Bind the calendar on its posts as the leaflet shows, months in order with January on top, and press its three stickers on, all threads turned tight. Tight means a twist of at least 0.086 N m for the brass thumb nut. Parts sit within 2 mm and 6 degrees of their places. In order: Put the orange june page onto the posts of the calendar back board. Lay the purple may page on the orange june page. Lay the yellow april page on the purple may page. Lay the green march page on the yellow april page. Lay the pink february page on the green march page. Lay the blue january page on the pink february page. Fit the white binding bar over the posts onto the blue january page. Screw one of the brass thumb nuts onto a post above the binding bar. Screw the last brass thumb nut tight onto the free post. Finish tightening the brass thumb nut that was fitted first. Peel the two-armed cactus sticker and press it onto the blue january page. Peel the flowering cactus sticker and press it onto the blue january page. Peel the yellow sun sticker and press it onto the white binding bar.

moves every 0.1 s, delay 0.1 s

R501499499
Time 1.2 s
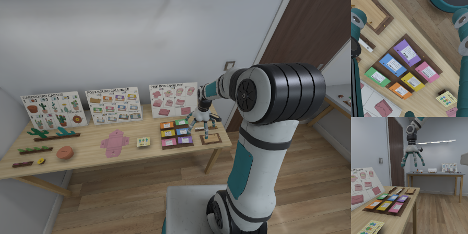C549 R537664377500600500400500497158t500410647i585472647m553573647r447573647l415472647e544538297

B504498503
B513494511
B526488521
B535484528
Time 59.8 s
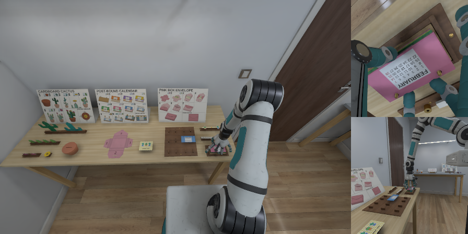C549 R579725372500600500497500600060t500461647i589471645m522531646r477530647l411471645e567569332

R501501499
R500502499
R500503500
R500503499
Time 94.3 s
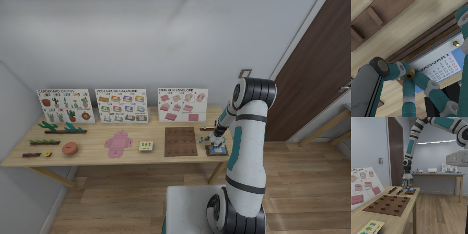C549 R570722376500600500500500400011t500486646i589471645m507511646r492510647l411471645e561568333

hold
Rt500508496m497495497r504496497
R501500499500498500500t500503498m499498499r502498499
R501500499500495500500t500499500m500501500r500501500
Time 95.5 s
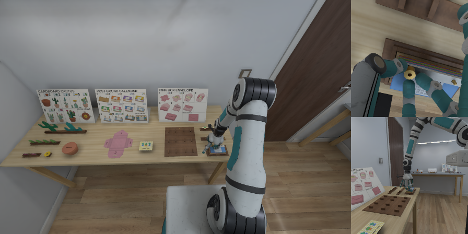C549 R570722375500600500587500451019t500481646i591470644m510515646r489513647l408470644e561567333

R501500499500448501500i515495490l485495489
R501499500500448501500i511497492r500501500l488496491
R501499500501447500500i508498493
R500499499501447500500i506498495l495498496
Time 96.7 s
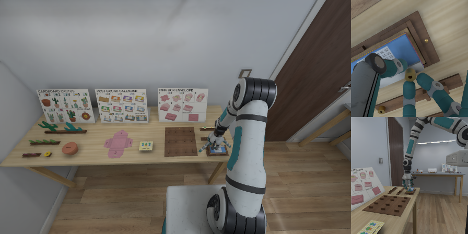C549 R570722375500600500473500596021t500481647i612463629m510515647r489515647l388463629e561568333

R500499499501448500500
R501499500501447500500
R501499499500447499500
R500499499500447499500
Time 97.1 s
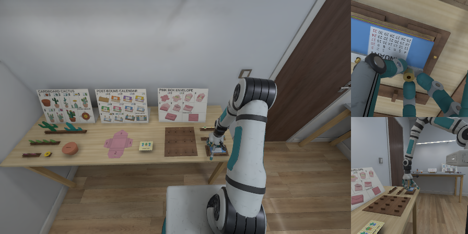C549 R570722376499600500413499550021t500481647i612463629m510515647r489515647l388463629e561568333

R500499499500447500500
R500499499500448500500
R500499499500448500500
R500499499500447500500
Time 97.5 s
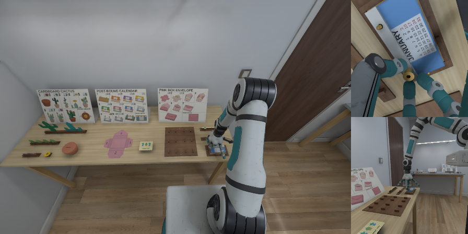C549 R570722375500600500404500474021t500481647i612463629m510515647r489515647l388463629e561567333

R501499499500447500500
R501499499500449500500
R500499499500465500500
hold
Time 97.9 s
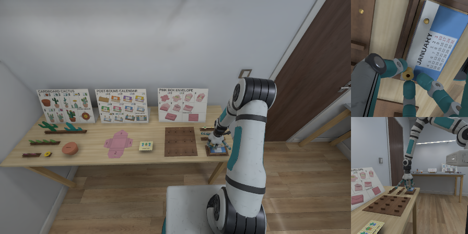C549 R570722375500600500450500414021t500481647i612463629m510515647r489515647l388463629e561567333

hold
R501500499501500501500
hold
R501499499500500500500
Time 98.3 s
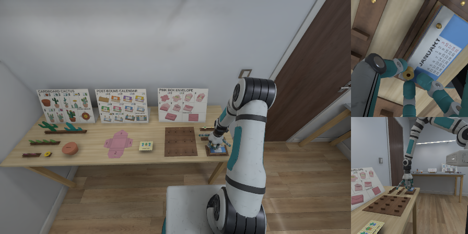C549 R570722375500600500461500408021t500481647i612463629m510515647r489515647l388463629e561567333

hold
R500499500
hold
hold
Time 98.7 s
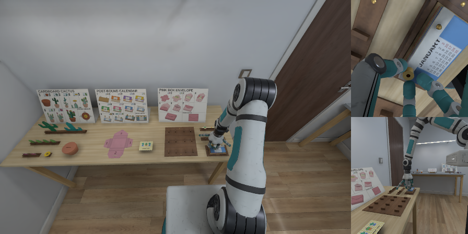C549 R570722376500600500461500408021t500481647i612463629m510515647r489515647l388463629e561567333

R500499499500502500500t500503500m499497500r502498500
R500499499500504500500t500505500m498496500r503496500
R500499499500504500500t500505500m497496500r503496500
R500500499500507500500m497496500r503495500
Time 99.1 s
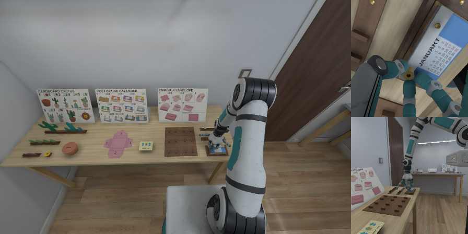C549 R570722376500600500458500409016t500484647i612463629m509513647r490513647l388463629e561567333

R500500499500524500500t500500499m497496500r504495500
R500500498500543500500m497495499r501499499
R501499499500552500500t500503499m499498499r502497498
R501499499500553500500t500508497i499501501m497498497r503496496l502501502
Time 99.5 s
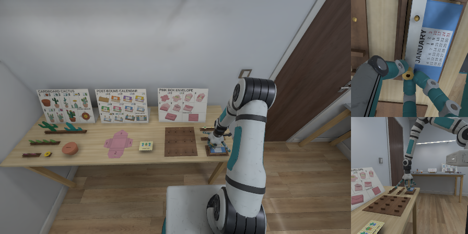C549 R570722375500600500423500436012t500484647i612463629m508509647r492511648l388463629e561568333

R501499500500553500500t500511495i496502504m496496496r504492495l506502505
R500499500500554500500t500510495i493502506m495495496r504490495
R500499499500554500500i494502505l506502505
R501499499501553500500i494502505r503489495l506502505
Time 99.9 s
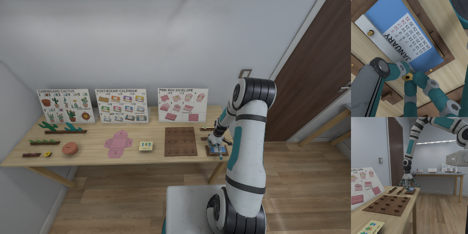C549 R570722375500600500401500510010t500487646i608465634m508509646r493512647l392465633e561568333

R501499499500553500500i494502505m495496496l506502505
R501499499500554500500i494502505r503488494l506502504
R502500500500554500500m494496496l506502504
R502500499500553500500l507502504
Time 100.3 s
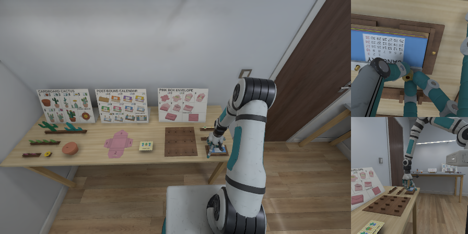C549 R570722375500600500438500578010t500487646i601467639m508509646r493512647l399467639e561567333

R502500499500553500500l507502504
R502499498500554500500t500507496r502488494l507502504
R502500498500554501500l507502503
R502500498500553501500
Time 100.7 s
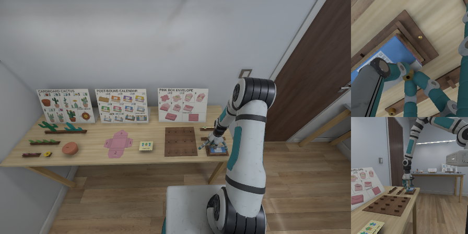C549 R570722376500600500512500599010t500487646i600468640m508510646r493512647l407470643e561567333

R502500497500553500500
R501500497499554500500
R501500496499554500500
R501500496500553500500
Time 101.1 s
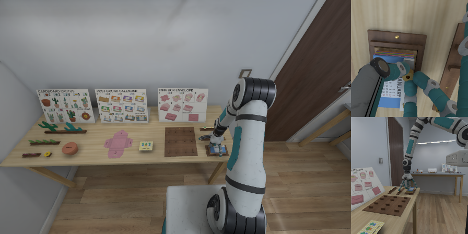C549 R570722376500600500580500561010t500487646i600468640m508509646r493512647l411471645e561567333

R501500496500553500500m494497497r501488494
R501501496500554501500
R500501497500554501500
R500501497499553500500
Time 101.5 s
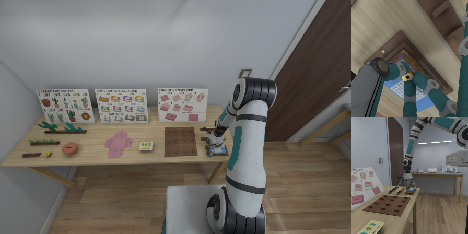C549 R570722376500600501599500485010t500486646i600468640m507509646r493511647l411471645e561567332

R499500497499553500500
R499500496500554500500
R499500497500554500500
R499500497500553501500
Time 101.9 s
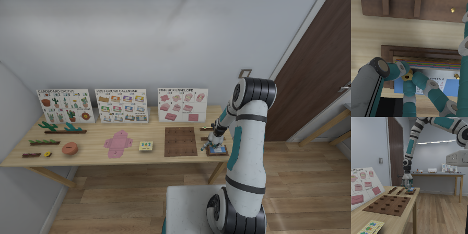C549 R570722376500600501559500419010t500486647i600468640m506509646r492511647l411471645e561567333

R499500498500553501500
R500500498499540500500
R500500499499518500500t501509495m496498498r503488494
R499499499500504500500
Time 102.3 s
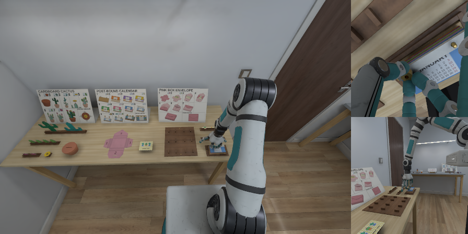C549 R570723376500600500498500400010t500486647i600468640m506509646r492511647l411471645e561568333

hold
hold
R499500499500497500500t500506497m498499499r502492496
R500500499500493500500t500501499m499500500r501498499
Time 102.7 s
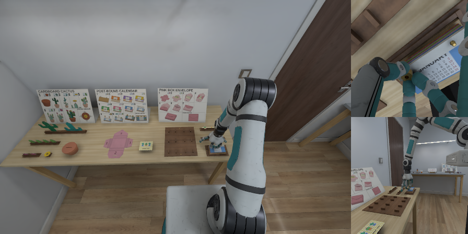C549 R570723376500600500497500400010t500486646i600468640m506510646r491511647l411471645e561568333

R500499499500475500500t500499500m500501500r500501500
R499499499500457500500m500501500r499501500
R499500498500448500500t500499500m501501500
R500500498500447500500
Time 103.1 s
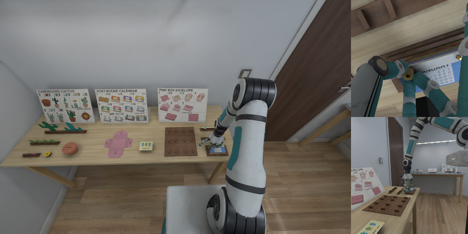C549 R570723376500600500540500408013t500484647i600468640m507511647r491512647l411471645e561568333

R500499499500447500500t500497499i502499499m503503499r497503499l497499499
R500499499500448500500t500497499r498503500
R500499499500448500500t500497499m502502500r498503500
R501499499500447500500t500499500i504499497l493498496
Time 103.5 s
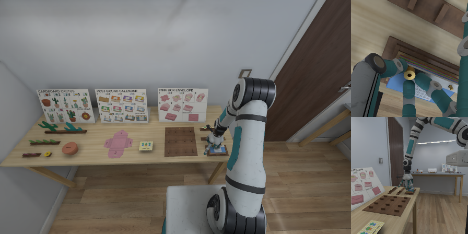C549 R570723375500600500593500463019t500481646i600467640m509513645r489514647l408470644e561568333

R501499499500447500500t500501500m501501501r500501500l488496492
R501499499500448500500i510497492l487496492
R500499499500448500500l489496492
R500499500500447500500i506498495l492498494
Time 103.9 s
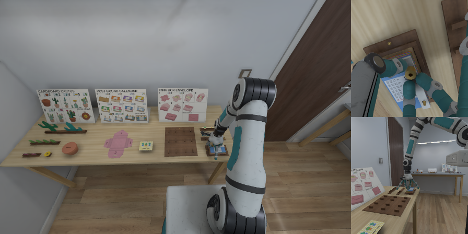C549 R570723375500600500592500539020t500482646i605466636m510514646r489515647l397466637e561568333

R500499500500447500500i504499496m501501500l493498494
R500500499500447500500i504499496l494498495
R500500499500448500500
R501499499500448500500i502499498
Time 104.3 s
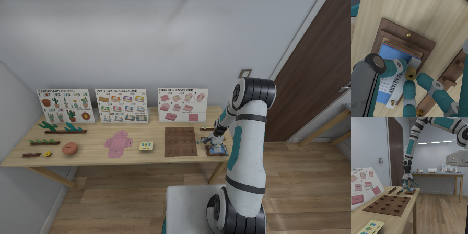C549 R570723375500600500537500593021t500482646i608465634m511515646r489515647l389464630e561568333

R501499499500447500500i502499498l499500499
R500499499500447500500
R500499499500448500500i505498495
R500499499500448500500
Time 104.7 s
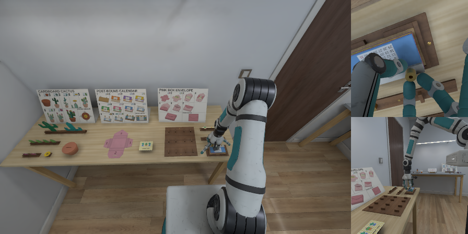C549 R570723375500600500461500592021t500482646i608465634m511515646r489515647l388464629e561568333

R501499499500447500500
R501499499500447500500i503499498
R500499499500448500500
R500499499500448500500i504499496
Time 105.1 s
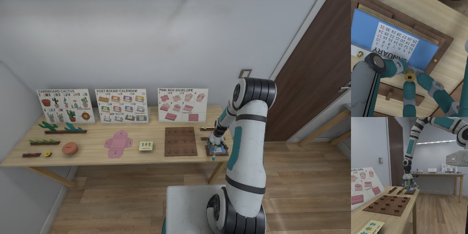C549 R570723375500600500407500537021t500482646i610464632m511515646r489515647l388464629e561568333

R500499499500447500500i503499497
R500500499501447500500
R500500499501448500500
R501499499500448500500
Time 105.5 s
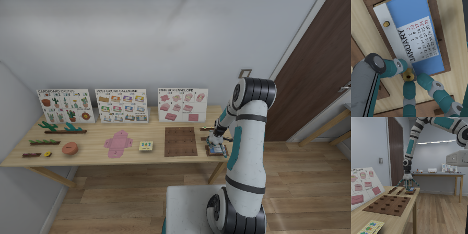C549 R570723375500600500408500461021t500482646i613463629m511515646r489515647l388464629e561568333

R501499500500447500500
R500499499500451500500
R500499499500469500500
hold
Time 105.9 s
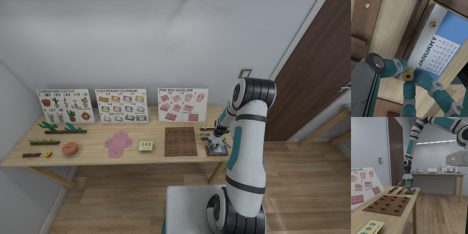C549 R570723375500600500457500410021t500482646i613463629m511515646r489515647l388464629e561568333

hold
hold
R501499499501502500500t500502500m498498500r502497500
R500499499501503500500t500504500m498496500r503496500
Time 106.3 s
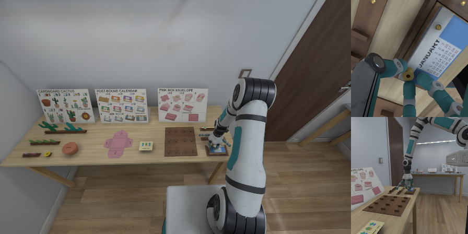C549 R570723376500600500460500408021t500482646i613463629m511515646r489515647l388464629e561568333

R500499499500504500500r503496500
R500500499500507500500t500504500m497496500r504495499
R501500499500524500500t500499500m497496500r504495499
R501499499500543500500m497496500r500499499
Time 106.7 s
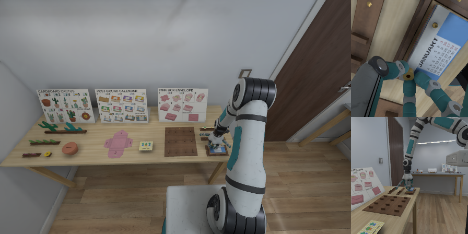C549 R570723376500600500450500413013t500485647i613463629m509511647r492512647l388464629e561568333

R501499499500552500500t500501500m499500500r501498499
R500500499500553500500t500506498i498501502m498498498r502496498l500500501
R500500500500553500500t500509496i494502505m497496496r504493496l502501502
R500499500500554500500t500509495m496494496r505491495l506502505
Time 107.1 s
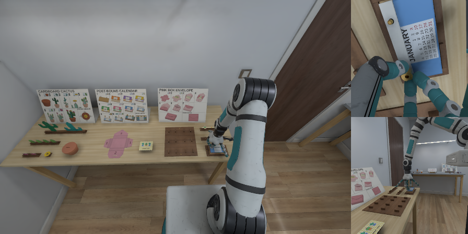C549 R570723375500600500404500471011t500485647i612463630m507509646r493512647l387463629e561568333

R501499500500554500500i494502505m496495496r505490494
R501499499500553500500i494502505l506502505
R501499499500553500500i494502505r503490495l506502505
R501499499500554500500i494502504l506502504
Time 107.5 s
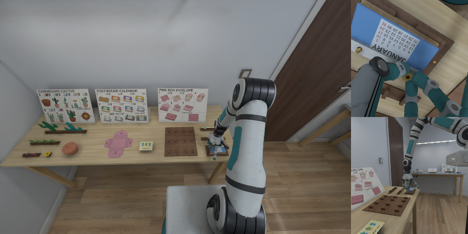C549 R570723375500600500412500548009t500487646i605466636m507509646r495513647l394466634e561568333

R502499499500554500500i494502504m495496497r502489495l506502504
R502499499500553500500i494502504l507502504
R502500499500553500500i493502504l506502504
R502500498500553500500i493502504m495495496l506502504
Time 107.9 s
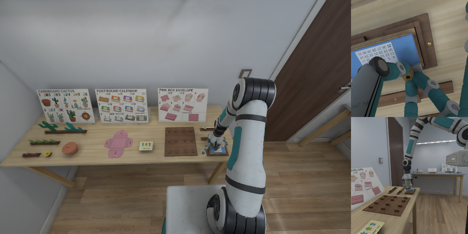C549 R570722376500600500473500596010t500487646i598468641m507509646r495513647l401468639e561568333

R502500498500554500500t500507497i494502503l505501503
R502500497500554501500i495502503l506502503
R501500497500553501500r501489495l506502503
R501500496500553500500
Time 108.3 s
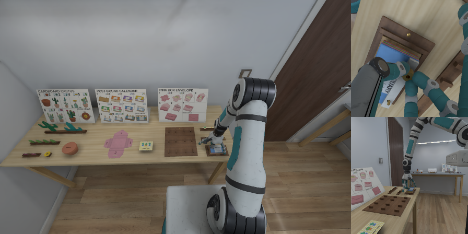C549 R570722376500600500550500587009t500486646i591470644m507509646r495512647l408470643e561568333

R501500496500553500500
R501500496500554500500
R501500497499554501500
R500501497499553501500
